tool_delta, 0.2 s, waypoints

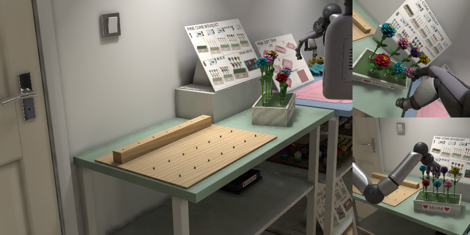R 511 293 1827, 0 100 0, -64 0 77, 54, tips 12 6 105, 20 73 105, 5 73 106, -8 34 56. Base. Camera 1311, -1 27 96, 100 5 0

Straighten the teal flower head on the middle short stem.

done
